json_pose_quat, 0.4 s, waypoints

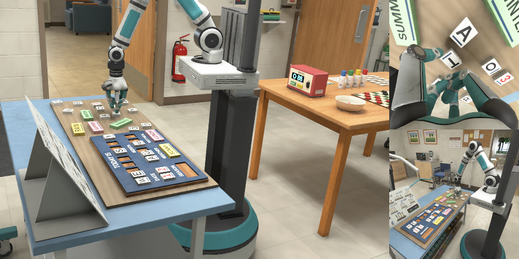R 479 -39 54, 0 0 -100, -9 -100 0, 50, tips 0 -47 147, -20 7 93, 16 21 147, -15 21 147, 13 4 122. Base. Camera 769 1767 684, -33 -87 -37, -94 33 7
{"arm": {"position": [0.479, -0.039, 0.054], "rotation": [0.000, -0.999, 0.043, 0.002], "gripper": 0.050, "thumb": [0.000, -0.047, 0.147], "index": [-0.020, 0.007, 0.093], "middle": [0.016, 0.021, 0.147], "ring": [-0.015, 0.021, 0.147], "little": [0.013, 0.004, 0.122]}, "base": [0.000, 0.000, 0.000]}

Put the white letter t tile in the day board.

{"arm": {"position": [0.479, -0.039, 0.032], "rotation": [0.001, -0.999, 0.036, 0.001], "gripper": 0.051, "ring": [-0.015, 0.022, 0.146], "little": [0.014, 0.005, 0.121]}}
